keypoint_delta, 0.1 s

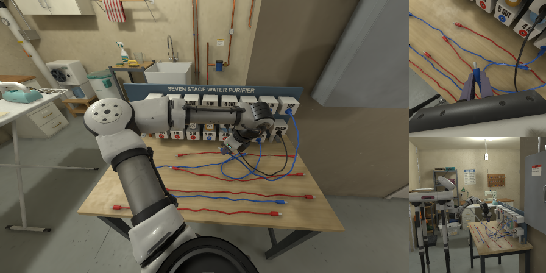R 86 411 393, -31 91 28, 68 0 74, 13. Base. Camera 589, 0 65 76, 100 0 0

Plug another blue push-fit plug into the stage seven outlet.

R520476510520500526507499501 B500500500
